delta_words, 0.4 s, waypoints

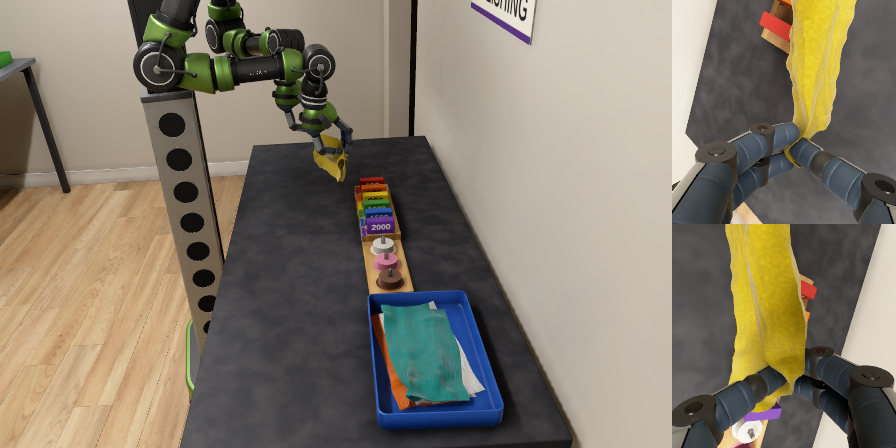R -12 539 1291, 44 86 27, 77 -51 39, 0, tips 0 -5 141, 12 7 144, -12 9 145. L -86 532 1454, 49 85 17, -76 52 -39, 0, tips 0 13 143, 12 2 145, -12 2 143. Base. Camera 737, -2 50 86, 100 5 0

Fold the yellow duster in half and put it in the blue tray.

R right 2 near 3 tipaway 0t500517490i500484492m500482491 L left 1 up 1 near 2 tipaway 0t500479489i500517489m500513493 B500500500
